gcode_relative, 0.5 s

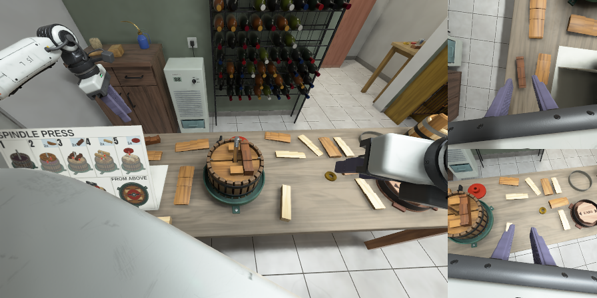R 412 -132 290, 53 8 -85, 15 -99 -1, 36. L 432 588 181, 15 -14 -98, -72 -69 -1, 44. Base. Camera 140 33 565, 58 27 -76, 43 -91 0

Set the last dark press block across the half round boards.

T1 G91 G1 X-0.2 Y-2.5 Z0.5 A0.2 B-0.1 C-0.5 S35.5
T2 G91 G1 X-1.0 Y15.0 Z-15.1 A0.1 B1.3 C-2.8 S44.4
